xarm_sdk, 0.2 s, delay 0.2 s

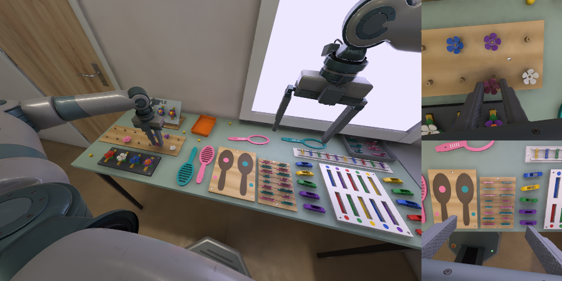R 512 -108 295, 0 0 -100, 0 -100 0, 128. L 479 463 44, 0 0 -100, 21 -98 0, 30. Base. Camera 130 30 592, 63 25 -74, 36 -93 0
right.set_servo_cartesian([511.7, -108.3, 295.5, 179.9, 0.1, 0.0])
right.set_gripper_position(850)
left.set_servo_cartesian([478.8, 463.1, 44.3, 180.0, 0.0, 12.1])
left.set_gripper_position(201)
base.move(0.0, 0.0, 0.0)

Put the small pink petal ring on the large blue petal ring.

right.set_servo_cartesian([510.5, -107.8, 296.1, 180.0, 0.1, 0.0])
left.set_servo_cartesian([400.1, 517.2, 57.5, 179.9, -0.1, 24.4])
left.set_gripper_position(187)
base.move(0.0, 0.2, 0.0)
